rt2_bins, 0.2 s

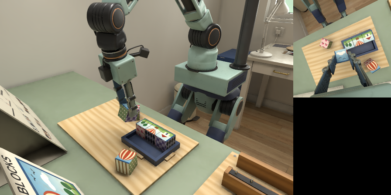R 509 28 129, -22 -8 -97, 12 99 -11, 44. Base. Camera 860 475 453, -62 -64 -46, -71 71 -2

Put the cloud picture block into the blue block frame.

0 134 141 127 139 154 137 196 128 128 128
